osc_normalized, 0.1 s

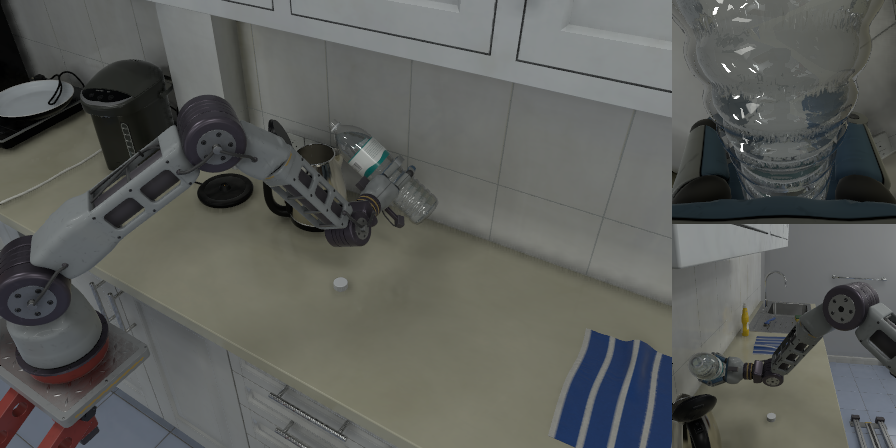R 1011 -348 186, 100 6 1, -3 60 -80, 30, tips 19 -28 144, 18 19 143, -18 19 143, -18 -18 143. Camera -63 -924 983, 64 46 -62, 56 -83 -4

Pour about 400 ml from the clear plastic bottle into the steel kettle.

[0.005, 0.039, -0.003, -0.034, -0.005, 0.008, 0.75, 0.000, 0.000, 0.000, 0.000, 0.000, 0.000, 0.000, 0.000, 0.000, 0.000, 0.000, 0.000]
